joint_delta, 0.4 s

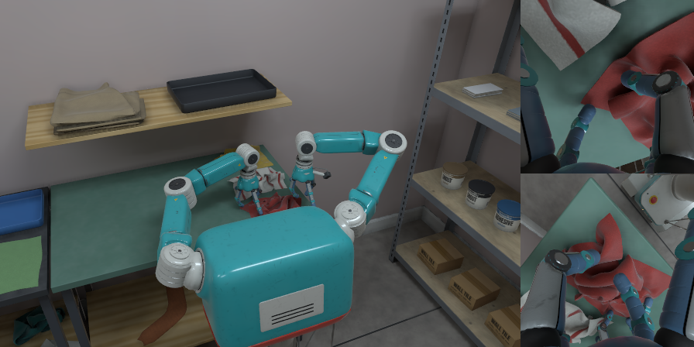R joints 113 82 -78 129 118 -89 -20, 353 -244 898, 0 1 -100, -2 100 1, 24, tips 0 -19 123, 94 0 111, 0 18 123, -92 0 112. L joints 103 11 -64 67 -92 99 -3, 471 -76 821, 0 -1 -100, 19 -98 0, 41, tips 0 27 123, 95 0 110, 0 -27 123, -92 0 112. Torso joints 243. Base. Camera -824 368 1858, 78 -30 -55, -35 -94 0

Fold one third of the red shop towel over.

R500500500500500500500501t500500500i503500497m500500500r497500497 L490498493503494491501499t500500500i502500498m500500500r497500497 B500500500
